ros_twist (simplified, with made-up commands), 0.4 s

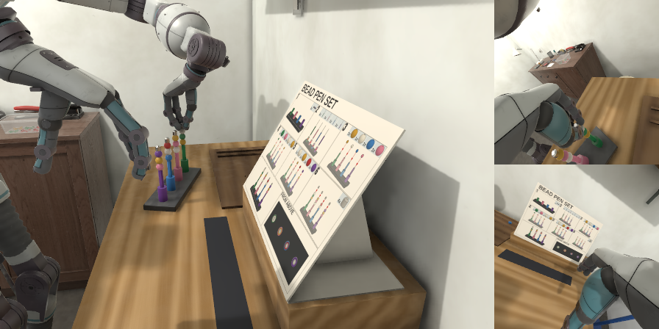R 489 -348 289, 0 0 -100, 100 0 0, 119, tips 21 -14 152, 30 130 154, 6 130 155. L 503 276 177, 0 0 -100, 89 -46 0, 0, tips 23 -47 153, 34 -70 155, 9 -65 154. Base. Camera 720 -845 482, -1 93 -37, 100 1 -1

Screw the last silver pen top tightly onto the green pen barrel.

right_twist: {linear: {x: 0.000, y: 0.000, z: 0.000}, angular: {x: 0.00, y: 0.00, z: 0.00}}
right_gripper: {position: 0.119}
right_thumb: {thumb_x: 0.000, thumb_y: 0.000, thumb_z: 0.000}
right_index: {index_x: 0.000, index_y: 0.000, index_z: 0.000}
right_middle: {middle_x: 0.000, middle_y: 0.000, middle_z: 0.000}
left_twist: {linear: {x: 0.000, y: 0.000, z: -0.001}, angular: {x: 0.00, y: -0.01, z: 0.05}}
left_gripper: {position: 0.008}
left_thumb: {thumb_x: -0.001, thumb_y: 0.038, thumb_z: 0.008}
left_index: {index_x: 0.003, index_y: -0.028, index_z: 0.004}
left_middle: {middle_x: 0.001, middle_y: -0.030, middle_z: 0.005}
cmd_vel: {linear: {x: 0.000, y: 0.000}, angular: {z: 0.000}}
